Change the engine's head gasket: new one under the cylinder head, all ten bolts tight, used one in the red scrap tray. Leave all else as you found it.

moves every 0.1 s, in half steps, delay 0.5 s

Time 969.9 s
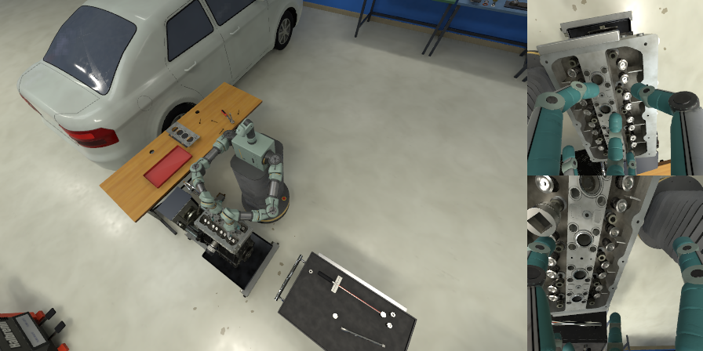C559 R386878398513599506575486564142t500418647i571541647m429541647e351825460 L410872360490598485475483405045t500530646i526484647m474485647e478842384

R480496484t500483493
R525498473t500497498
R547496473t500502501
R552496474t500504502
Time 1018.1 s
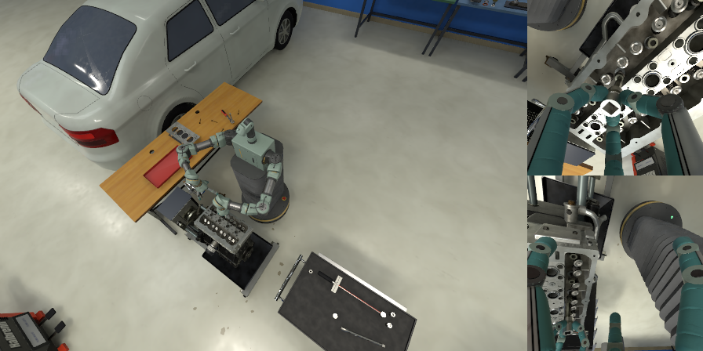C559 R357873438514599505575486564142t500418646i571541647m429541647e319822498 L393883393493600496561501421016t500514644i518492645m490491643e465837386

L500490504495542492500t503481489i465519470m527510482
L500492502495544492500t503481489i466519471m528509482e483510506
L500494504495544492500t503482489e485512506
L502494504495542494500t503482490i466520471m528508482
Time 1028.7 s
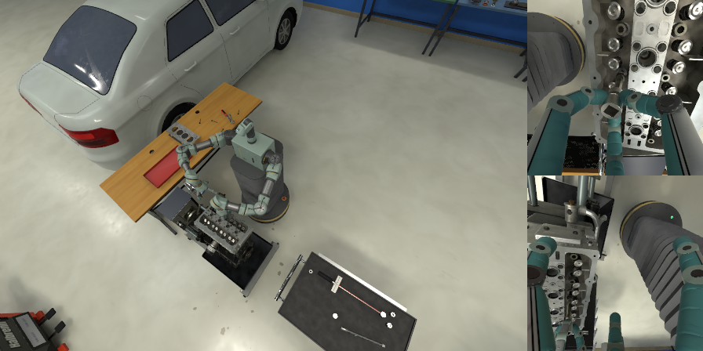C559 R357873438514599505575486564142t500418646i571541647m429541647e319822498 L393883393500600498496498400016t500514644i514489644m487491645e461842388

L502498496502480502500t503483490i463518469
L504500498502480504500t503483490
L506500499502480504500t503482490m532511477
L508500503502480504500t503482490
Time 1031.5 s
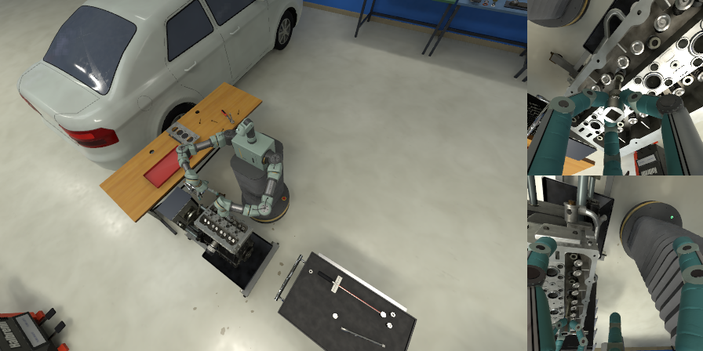C559 R357873438514599505575486564142t500418646i571541647m429541647e319822498 L393884393490599500560507420015t500515644i511490643m490487644e468840386

L502496502t503481489i471517476m525515481
Lt503481489
Lt503481489m524515482
Lt503481489i471517475
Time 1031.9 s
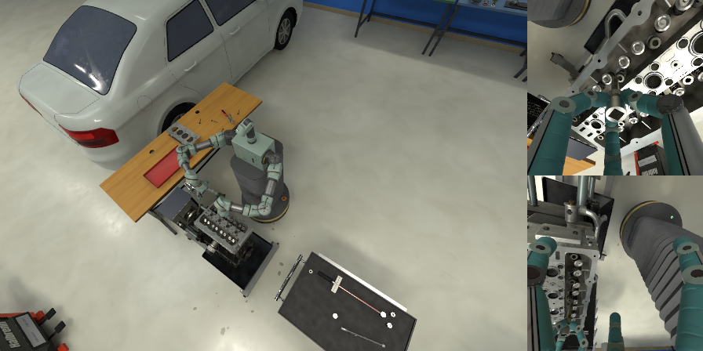C559 R357873438514599505575486564142t500418646i571541647m429541647e319822498 L393884393490599501560507420015t500516645i510490643m489488644e468840386

Lt503480489
L500498502t503480489i470518475m524515482
Lt503480489m524516482
Lt503480488i472517476
L502496502t503479488i473517478m524516482
Lt503479488m523515482
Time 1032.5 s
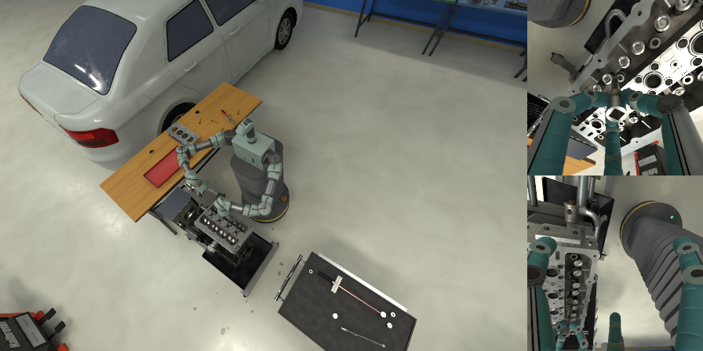C559 R357873438514599505575486564142t500418646i571541647m429541647e319822498 L393884393490599501560507420015t500516645i510491643m489489644e468840386

Lt503479488i472517477
L502496504496504500500t503479488
L502496504490514501500t503479487i473517477m523516482
L503496506486522499500t503479487
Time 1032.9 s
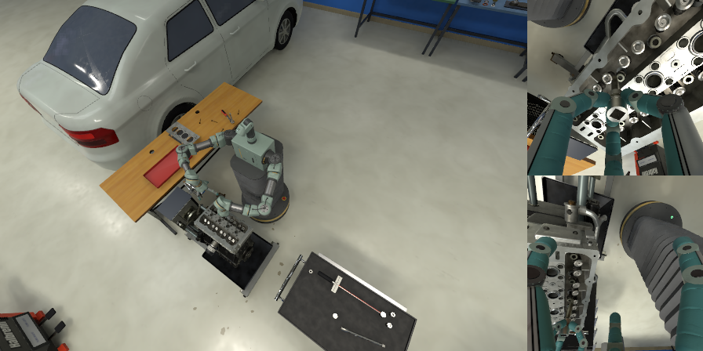C559 R357873438514599505575486564142t500418646i571541647m429541647e319822498 L393884393490599501560507420014t500516645i510491643m488490644e468840386

L505498506484526500500t503478487i473518477e492514503
L505498508484528500500t503477487i472519476m524517482
L505498506482528500500t503476486i471519475m525517480
L505496508482528500500t503476486m525518480
L505496506482528500500t503476485i472519476m524518480
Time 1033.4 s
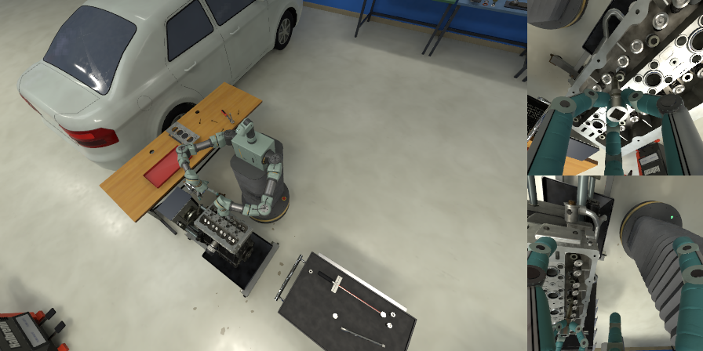C559 R357873438514599505575486564142t500418646i571541647m429541647e319822498 L393884393489599498556504418014t500517645i510491643m488490644e468840386

L505498506486522499500t503476485
Lt503476485
L502496502t502475485
Lt502475485m524518480
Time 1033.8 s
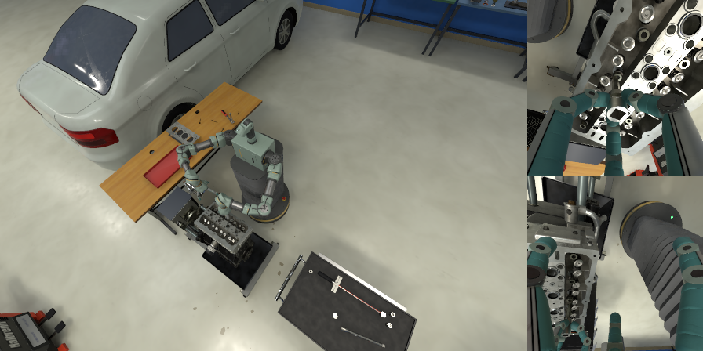C559 R357873438514599505575486564142t500418646i571541647m429541647e319822499 L394884394489599490542496409014t500517645i510491643m488490644e468841386

Lt502475485
Lt502475485i473519477m524519480
L502498502t502475484
L500500504t502475484
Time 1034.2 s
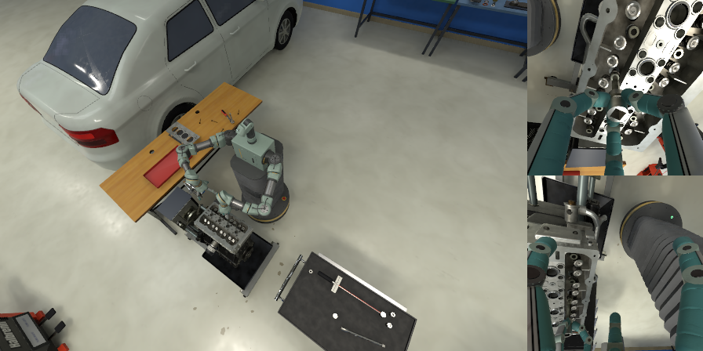C559 R357873438514599505575486564142t500418646i571541647m429541647e319822498 L394884394488598484531488406014t500517645i510491643m488490644e468842386

L500502504t502475484i474519478
L500504502500496500500t502474484
L502502502500488500500t502474484
L502502500500480502500t502474484m524520480
L502498502500474504500t502475484m523520480
L500498502503472506500t502475485i475520479
L500498502503472506500t502475485
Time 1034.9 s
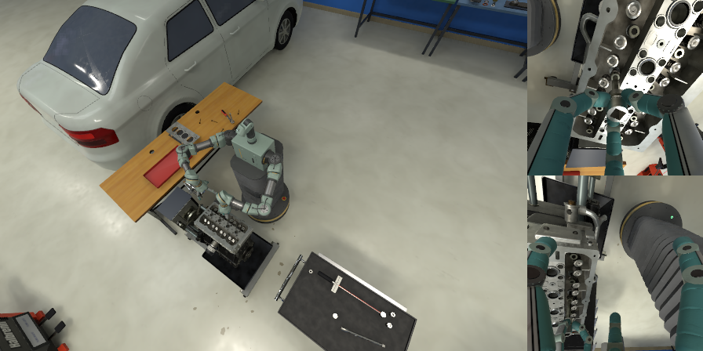C559 R357873438514599505575486564142t500418646i571541647m429541647e319822498 L394884394488598484531489406014t500517645i510492643m488490644e467842386

L500498502502472504500t502475484
L502496502502472504500t502475484e498500500
L502496502502472504500t502475485i475519480
L502498502505470506500t502473483i475518479m522520480
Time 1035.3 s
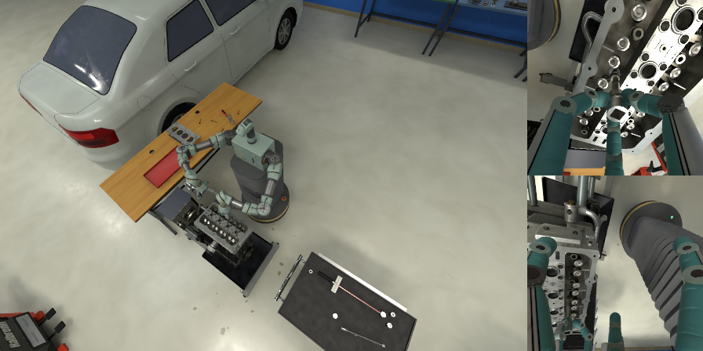C559 R357873438514599505575486564142t500418646i571541647m429541647e319822498 L394885394488598483542489410014t500517645i510492643m488491644e467841386

L500498502503470506500t502473484i474518479m521521480
L500496502503470506500t502474484i474517479
L500496502503470506500t502474484i474515481m519522481
L502498502503472506500t502474484m518523481
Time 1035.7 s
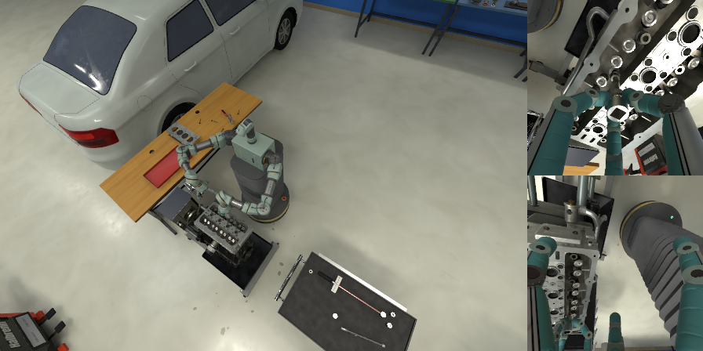C559 R357873438514599505575486564142t500418646i571541647m429541647e319822498 L393885394489598483557492418014t500518645i511493643m489491644e467840386

L502500502502476504500t503474484i474513482m516524482
L502500500502482504500t503474484
Lt503474484i473512482m515525482
Lt503474484m514526482
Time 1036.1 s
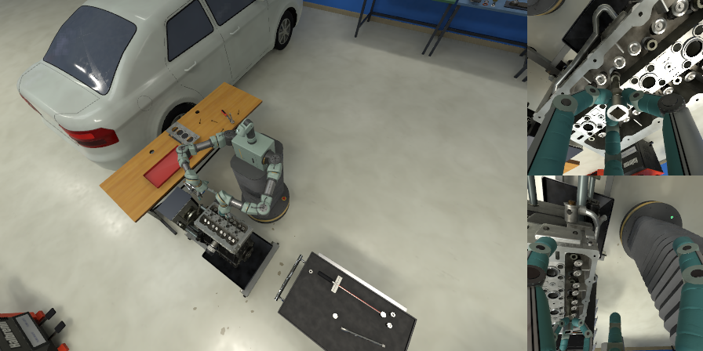C559 R357873438514599505575486564142t500418646i571541647m429541647e319822498 L393885394489598482569495428014t500518645i513495643m491490644e467839386

Lt503474484i472511481
Lt503474484m513527482
Lt503473484
L502498502500490502500t503473483i471510481m513528481
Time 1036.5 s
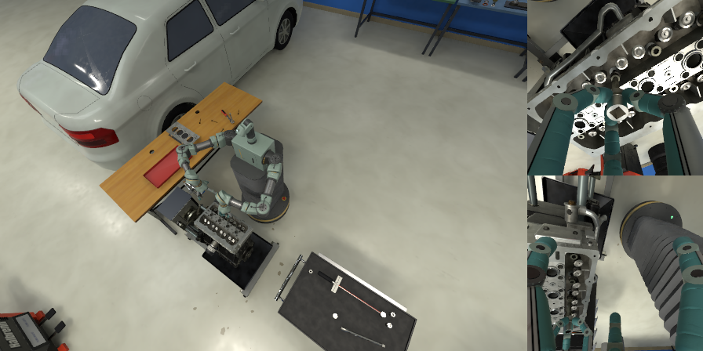C559 R357873438514599505575486564142t500418646i571541647m429541647e319822498 L393886394490598482578497438014t500518645i514496644m492490643e466837386

L502498502503474506500t503473483m513529481
L502498502505460508500t503473483i471509482m512529481
L502498502505452510500t503472483m512530480
L500498496503452508500t503471481i477506485m515531479e492498503
L499498494503452508500t503470481i478505486
L499498494505452508500t503472482i478503486m515533478
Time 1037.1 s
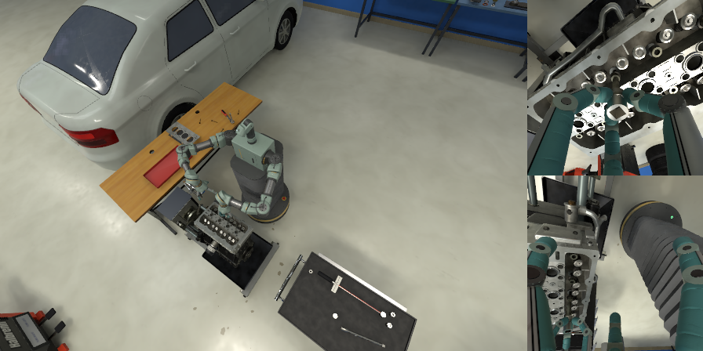C559 R357873438514599505575486564142t500418646i571541647m429541647e319822498 L393886394490598482580498440015t500518645i514496644m492490643e467837386

L501498494505452508500t503472482i477502486m514534478
L502496496505452508500t503473483
L502496496505452506500t503472482i476500486m513536478
L501496492503452506500t503471481i478499488
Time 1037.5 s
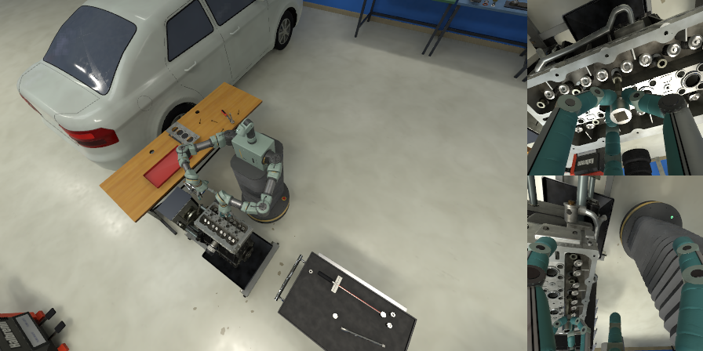C559 R357873438514599505575486564142t500418646i571541647m429541647e319822498 L393886395490598482592503461012t500518645i509499642m489489644e467836386

L501494488503452506500t503476484i482497490
L503494488503452508500t503478486i484496492m512535479
L503492486503452508500t503480488i486494494m510533482
L503492486503452508500t503481488i487493495m508532483
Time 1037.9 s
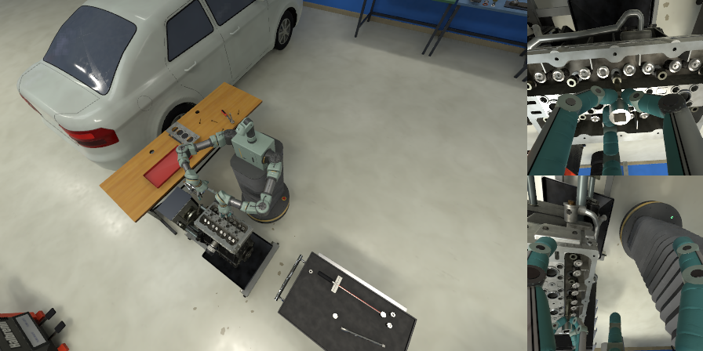C559 R357873438514599505575486564142t500418646i571541647m429541647e319822498 L393886395490598483599507487011t500517644i509501642m492487643e466834386

L506492483501452506500t500486493i487506490m515514488
L510492483503454508500t500487494i489505492m513513490
L510492483503454508500t500488495i490504493m512513491
L510492485503454508500t500489495i492502495m507513493
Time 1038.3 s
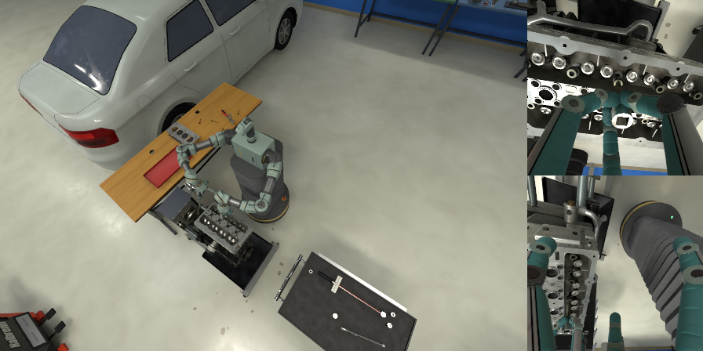C559 R356873438514599505575486564142t500418646i571541647m429541647e319822498 L392887396492598483598511515006t500513643i505502640m494488642e465831386

L508494485501452506500t500492496i495501497m503511496e496492502
L509494487501452506500t500496498i499498500m498509499
L509496487503454506500t500498499i501496501m494507501
L511494487503454508500t500499500i504495503m489504504
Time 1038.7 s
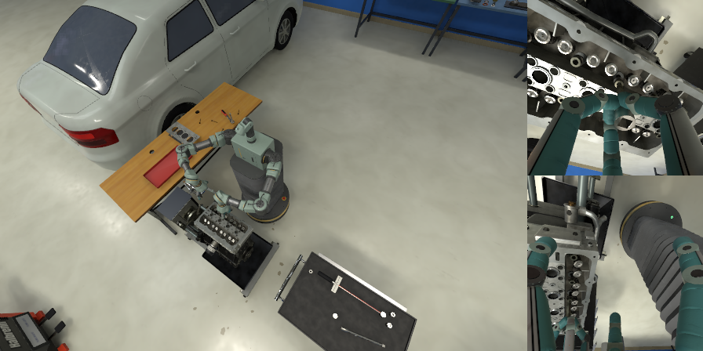C559 R356873438514599505575486564142t500418646i571541647m429541647e319822498 L392887396492598484590514541000t500511642i503501640m498490641e465828386

L511496489503454508500t500500501i505495503m486504505
L513498491503452508500
L511500493503454506500t500498499i503497501m491506502
L509498493503454506500t500498499i502498501
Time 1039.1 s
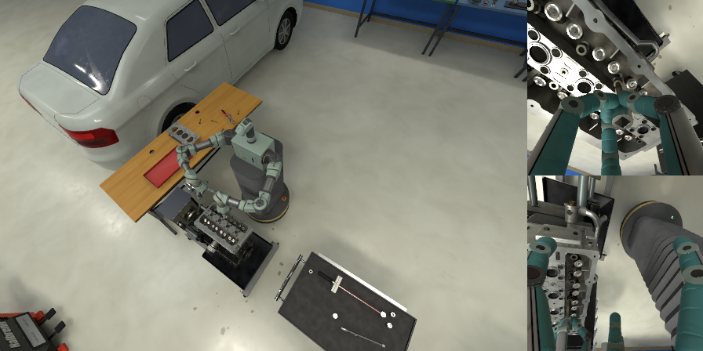C559 R356873438514599505575486564142t500418646i571541647m429541647e319822498 L391886395493599484572516567003t500512644i505500641m502490640e465826387

L508498495505454506500
L506498497505454508500t500494497i497501499m501508498
L506498499505454508500t500490495i492504496m508509494e498498500
L506498499505454508500t500487494i490506494m511510493
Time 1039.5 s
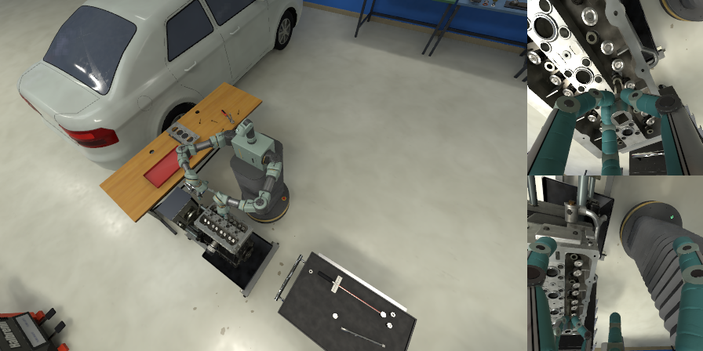C559 R356873438514599505575486564142t500418646i571541647m429541647e319822498 L392886394493599485554517583012t500517646i509495643m495487644e465824387

L506496499505454508500t500486494i489506494m511511493
L504496500505454508500t500485493i487507492m510513492
L504496500503454508500i486506492m508513494
L504498502503462506500i487505493m505513495
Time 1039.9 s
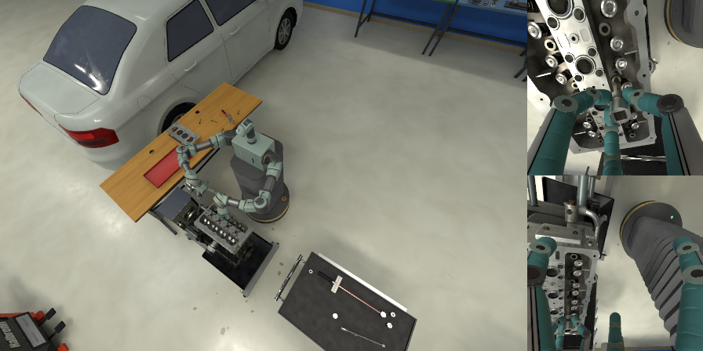C559 R357873438514599505575486564142t500418646i571541647m429541647e319822498 L392886393493599486525516596016t500519647i511494644m490487645e465821387

Lt500487494i490503495m503511496
L506496503500490500500t500490495i493501496m501511497
L506496503500498500500t500491496i495500498m499510499
Lt500493497i496499499m497509500
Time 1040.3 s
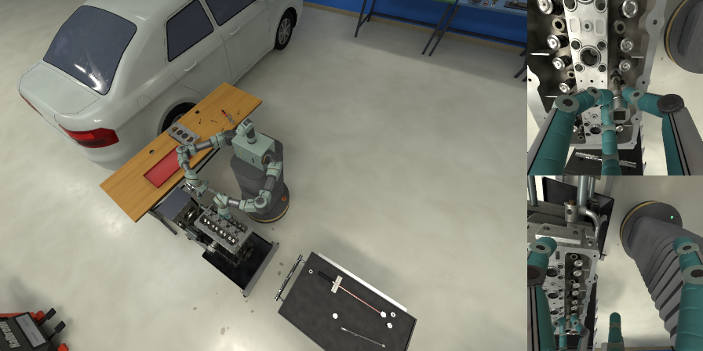C559 R357873438514599505575486564142t500418646i571541647m429541647e319822498 L393886393493599487501514599014t500519647i511496644m496486643e466820387

Li497499499m497509500
L508498503500504498500t500496498i498500499m499503499
Lt500499500i500501500m501500500
Lt500501500i501500500m499500500
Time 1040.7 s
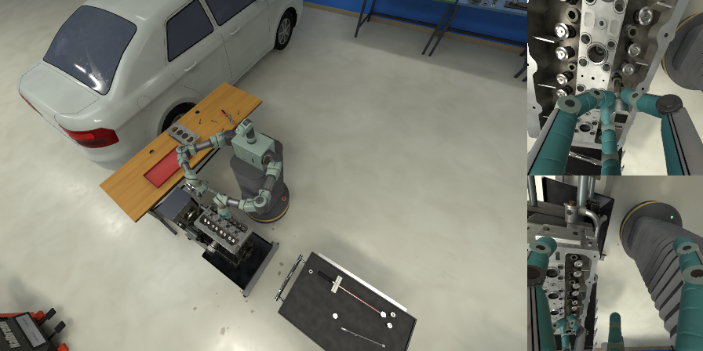C559 R356873438514599505575486564142t500418646i571541647m429541647e319822499 L392886393492599486484512598010t500516646i508497643m497487642e466818387

L506498501t500503500i502499500m497500500
Lt500504499i503499499m495499500
Lt500508499i509495500m488497501
Lt500512500i515490502m482494503
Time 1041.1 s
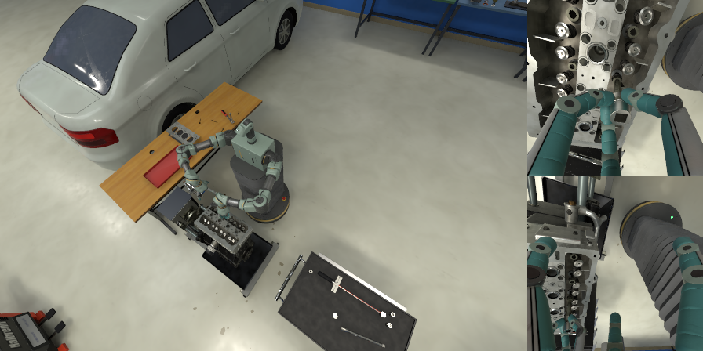C559 R356873438514599505575486564142t500418646i571541647m429541647e319822499 L392886393492599486484512598012t500517646i509496643m496486643e466818387

L502498502500500500500t500509500m482499503
Lt500504500i508494502m488502502
Lm494503501
L502486504t500499501m498502501
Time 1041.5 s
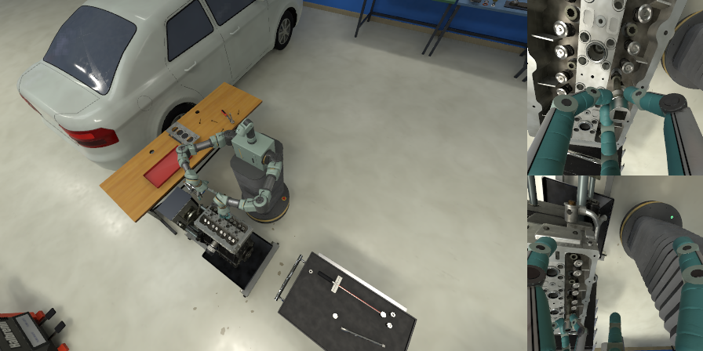C559 R357873438514599505575486564142t500418646i571541647m429541647e319822499 L393886393493599486484512598019t500521646i512495644m494484643e466818387

L505464508
L507442509
L509430511
L509440511498524496500e504476504
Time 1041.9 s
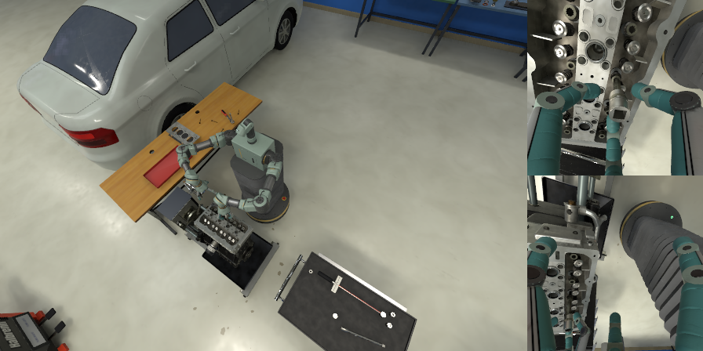C559 R357873438514599505575486564142t500418646i571541647m429541647e319822498 L393886393493599487484512598044t500531646i526486646m475484646e466818387

L507462507495568490500e500508498
L504486504492608485500e497538492
L502498500492628483500e497550490
L500498500490634481500
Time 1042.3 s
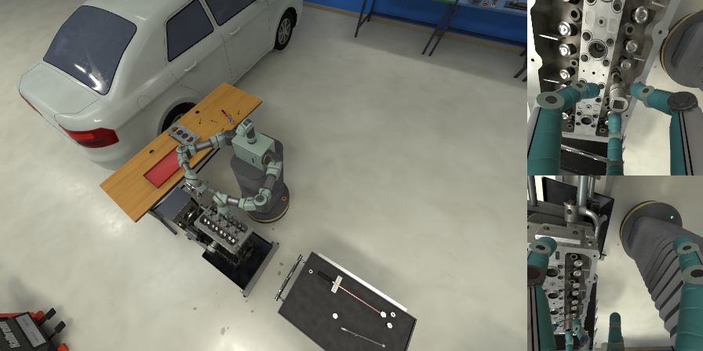C559 R357873438514599505575486564142t500418646i571541647m429541647e319822498 L393880393493599486485512598044t500530647i526485646m474485647e466815388

L500498502490636481500
L502498504490636481500e491552495
L502498504490634481500
L502496502490634483500
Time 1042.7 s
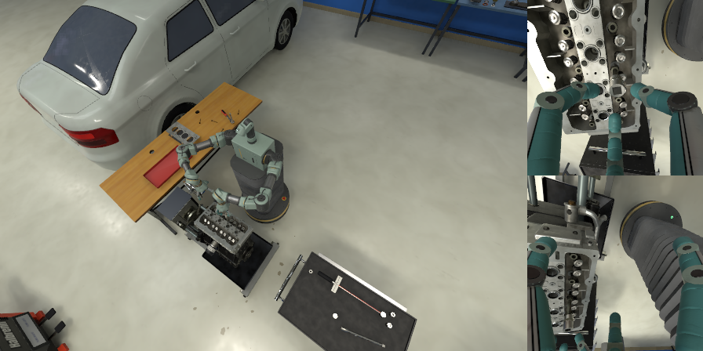C559 R357873438514599505575486564142t500418646i571541647m429541647e319822498 L394874395493599486526515595044t500530647i526485646m474485647e467813388

L502498502490636483500
L502498502490636481500e488552501
L502498502490636481500
L502498502490634481500
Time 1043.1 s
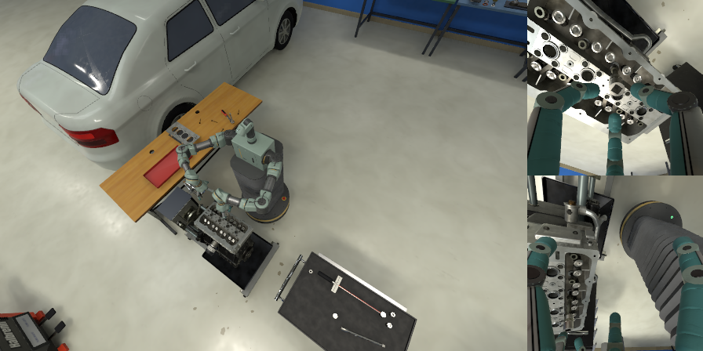C559 R357873438514599505575486564142t500418646i571541647m429541647e319822498 L394874395493599487592511537044t500530647i526485646m474485647e466823386

L502498500490634481500e485550506
L502498500490634481500
L502498502490636481500e488536505
L502498504490618485500e494514503
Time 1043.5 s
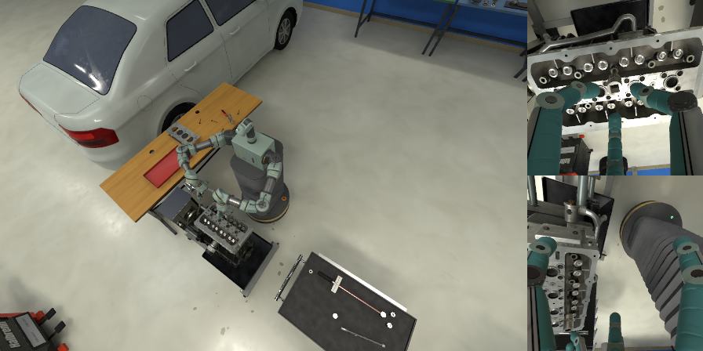C559 R357873438514599505575486564142t500418646i571541647m429541647e319822498 L394874395493599487590501457044t500530647i526485646m474485647e465831386

L505498506493590489500
R502496502 L505498506493562493500
L507498505495548494500
L507498505496544496500e502506500
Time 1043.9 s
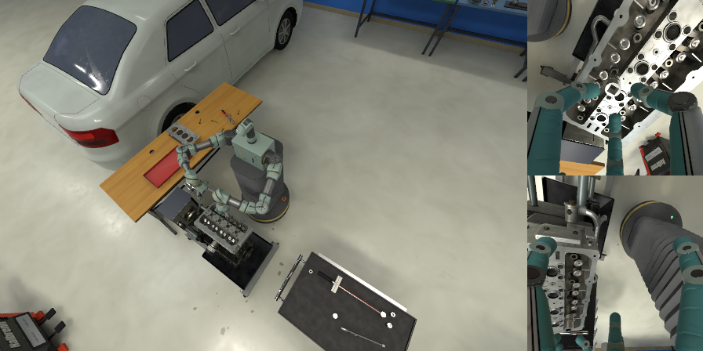C559 R357873438514599505575486564142t500418646i571541647m429541647e319822498 L394874394493599487541491409044t500530647i526485646m474485647e463837387

L507498505496542496500
L507498505496542496500
L507498505495542494500
L507498505495542494500e502506500
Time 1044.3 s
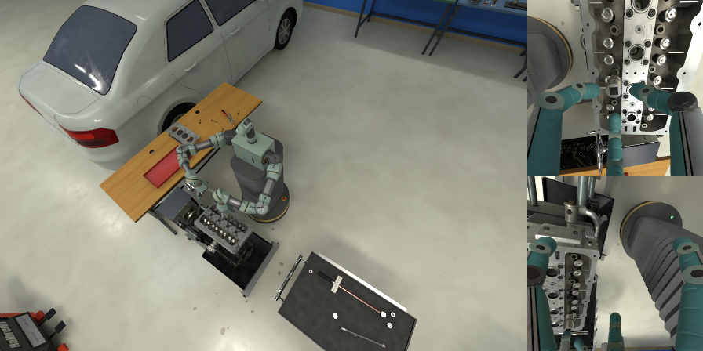C559 R357873438514599505575486564142t500418646i571541647m429541647e319822498 L394874395493599486488485402044t500530647i526485646m474485647e463838387

L507498505495542494500
L507498505496544496500
L507498505496544496500e504510500
L505498506496536496500
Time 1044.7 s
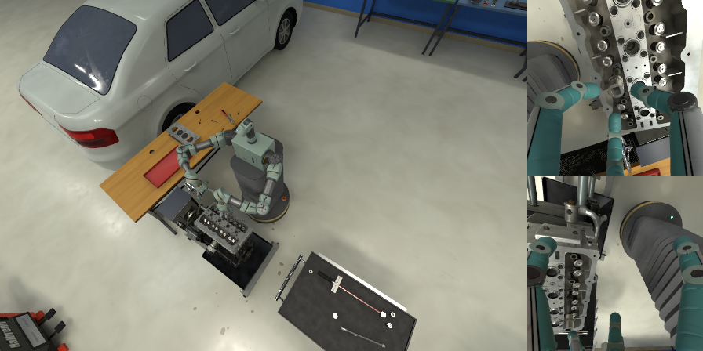C559 R357873438514599505575486564142t500418646i571541647m429541647e319822498 L395875396492599485460483410044t500530647i526485646m474485647e464840387

hold
hold
hold
L536498478502488502500
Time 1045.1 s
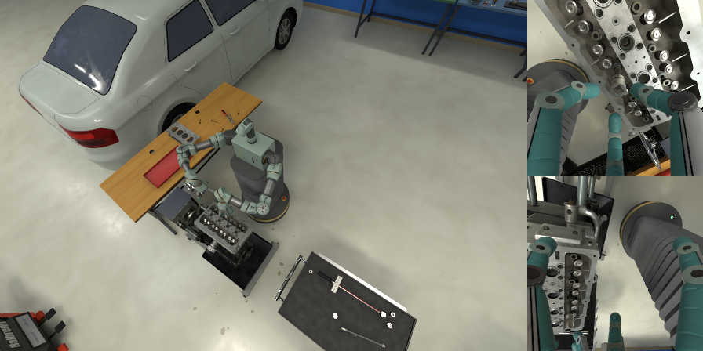C559 R357873438514599505575486564142t500418646i571541647m429541647e319822498 L396875396491598485437483424044t500530647i526485646m474485647e465841387

L570500455502478504500
L598500433505468506500
R510498497 L603502431505466506500
R536502482 L603500429505466506500
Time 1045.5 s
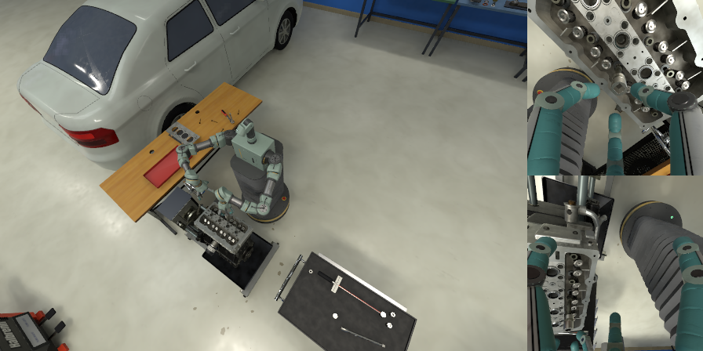C559 R357873438514599505575486564142t500418646i571541647m429541647e319822498 L396875397490598485431482430044t500530647i526485646m474485647e465840386

R567508467 L599500429502466504500e598512496
R592512454 L599500429502466504500e597518502
R601512449 L599502431502466504500
R601512447 L601500431503464506500
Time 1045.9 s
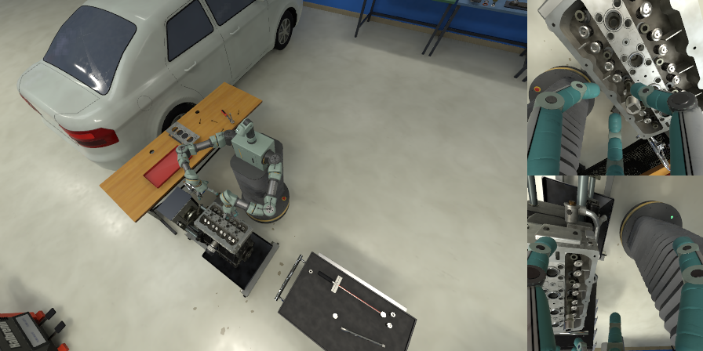C559 R356873438514599505575486564142t500418646i571541647m429541647e319822499 L407875389490598485440482422044t500530647i526485646m474485647e475840384

R601512449 L594500436503468506500
R599512449 L566498457502476504500
R599510451 L532498479
R597512450
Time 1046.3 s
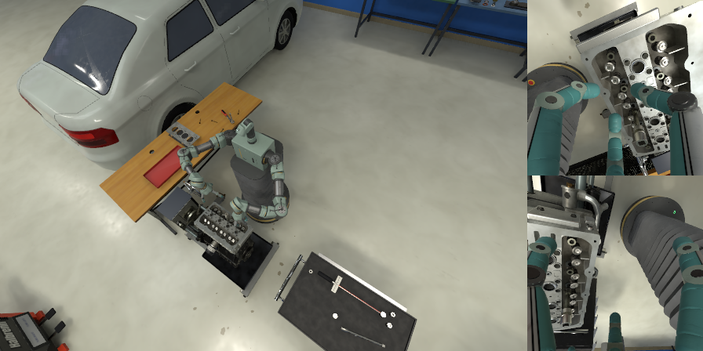C559 R370875431514599506575486564142t500418646i571541647m429541647e325822487 L426876375490598485461483410044t500530647i526485646m474485647e498842383

R594514452
R576516460
R553516466
R517508470
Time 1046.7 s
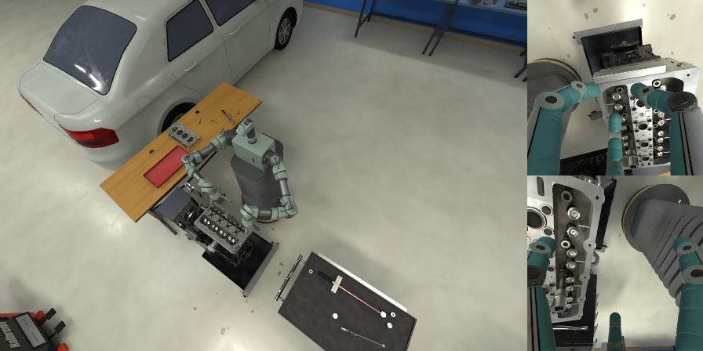C559 R385877422513599506575486564142t500418646i571541647m429541647e333822477 L439876366490598485475483405044t500530647i526485646m474485647e509843385

R495500468
R501494470
R525496473
R546496477
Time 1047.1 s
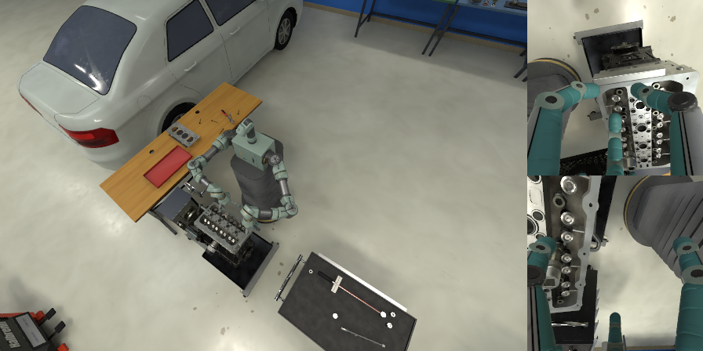C559 R400880414513599506575486564142t500418646i571541647m429541647e345823465 L439876365490598485476483404044t500530647i526485646m474485647e510843385

R550498477
R550496475
R554498478t500505502
R556502498t500507503
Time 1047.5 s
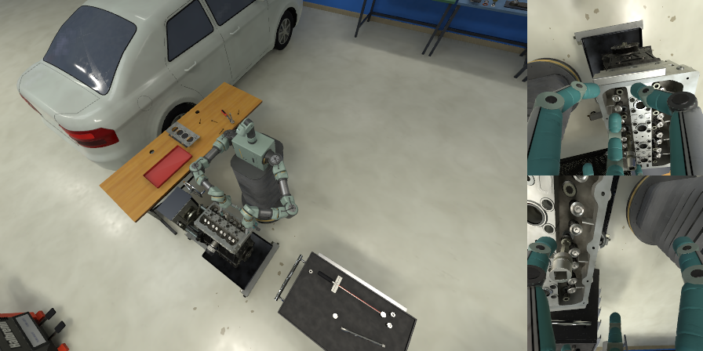C559 R402881408514599506575486564142t500418646i571541647m429541647e350825461 L439876365490598485476483404044t500530647i526485646m474485647e509843385

R548504521t500503502
R516504535t500500501
R479500534t500499500
R455496531
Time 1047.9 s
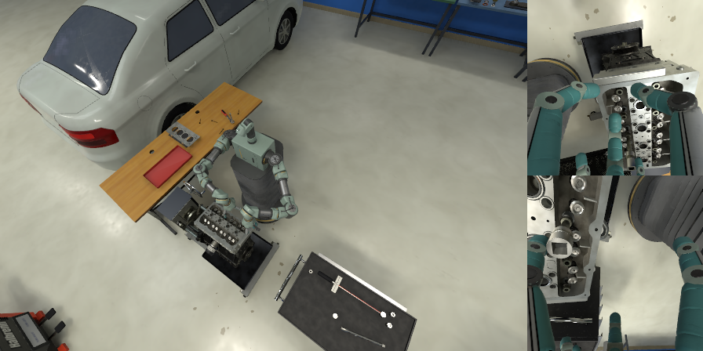C559 R411881402514599506575486564142t500416645i571541647m429541647e360825455 L439876365490598485476483404044t500530647i526485646m474485647e510843385

R449496531t500500499
R451496533
R443498530t500495498
R439494508t500491497
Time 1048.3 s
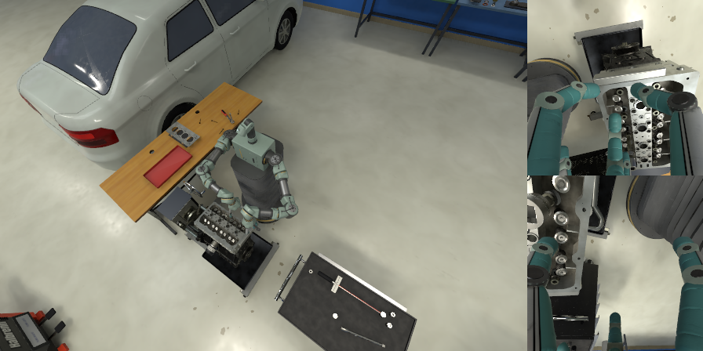C559 R417882405513599505575486564142t500418647i571541647m429541647e362825454 L439876365490598485476483404044t500530647i526485646m474485647e509843385

R446490484
R481490472t500499500
R519494472
R546496475
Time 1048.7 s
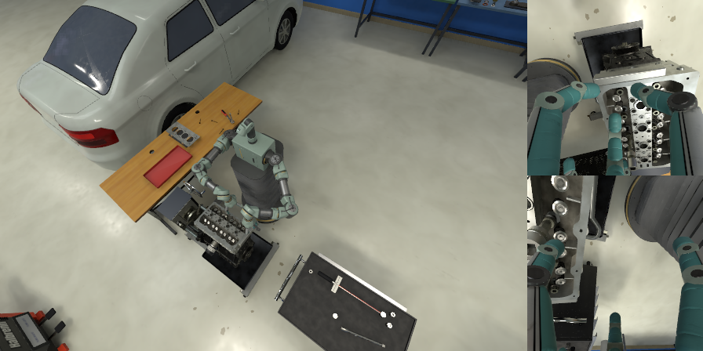C559 R408881411514599505575486565142t500422648i571541647m429541647e351825460 L439876366490598485476483404044t500530647i526485646m474485647e509843385

R550498475t500501500
R549498473
R554500478
R556502498t500506502
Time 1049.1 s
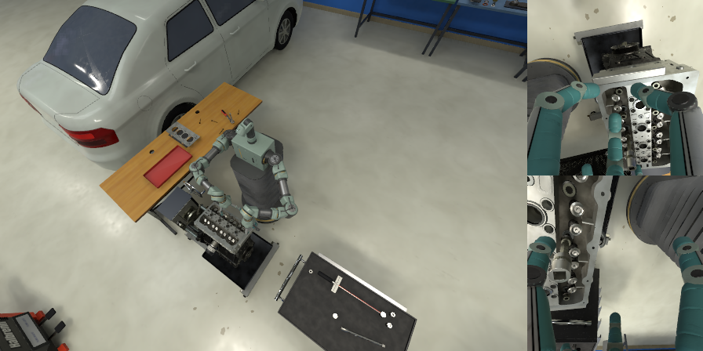C559 R402880408514599506575486564142t500417647i571541647m429541647e351825460 L439876365490598485476483404044t500530647i526485646m474485647e510843385

R548504521
R518504534t500501500
R482500536t500499500
R455498533t500499500
